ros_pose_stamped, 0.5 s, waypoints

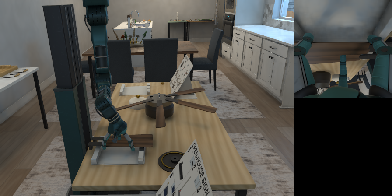R 186 -260 58, -6 34 -94, -86 46 22, 105, tips 0 -88 149, 67 39 153, -14 8 155. Base. Camera 398 -1327 723, -5 93 -37, 100 4 -3
pose: {position: {x: 0.1860, y: -0.2600, z: 0.0580}, orientation: {x: -0.494, y: 0.852, z: 0.166, w: 0.059}}
gripper: {position: 0.1046}
thumb: {thumb_x: 0.0000, thumb_y: -0.0881, thumb_z: 0.1495}
index: {index_x: 0.0672, index_y: 0.0388, index_z: 0.1529}
middle: {middle_x: -0.0139, middle_y: 0.0080, middle_z: 0.1551}
base: {forward: 0.0000, left: 0.0000, turn_left: 0.000}

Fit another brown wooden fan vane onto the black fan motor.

pose: {position: {x: 0.2342, y: -0.2197, z: 0.1680}, orientation: {x: -0.648, y: 0.758, z: -0.037, w: 0.058}}
gripper: {position: 0.0896}
thumb: {thumb_x: 0.0000, thumb_y: -0.0867, thumb_z: 0.1500}
index: {index_x: 0.0627, index_y: 0.0361, index_z: 0.1543}
middle: {middle_x: -0.0030, middle_y: 0.0016, middle_z: 0.1499}
base: {forward: -0.0001, left: 0.0000, turn_left: 0.001}
